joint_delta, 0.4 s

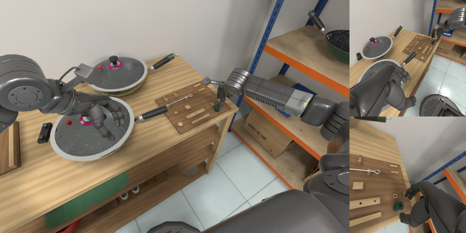R joints 41 62 -53 93 36 -65 66, 507 -438 73, 0 0 -100, 86 -52 0, 44, tips 15 17 124, 24 76 125, 7 76 125, -10 40 66, -21 39 59. L joints 70 33 -60 116 74 -85 60, 375 16 258, -37 -23 -90, -87 42 26, 45, tips 15 -17 124, 24 -77 125, 7 -77 125, -10 -40 66, -22 -39 60. Torso joints 386. Base. Head -22 50. Camera 64 -31 634, 60 -24 -77, -38 -93 0

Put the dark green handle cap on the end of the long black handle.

R500500500501500499501501t500500500i500500500m500501500r500500500l501500500 L536443439496446490344501t500500500i500501500m500500500r500500500l500500500 B500500500
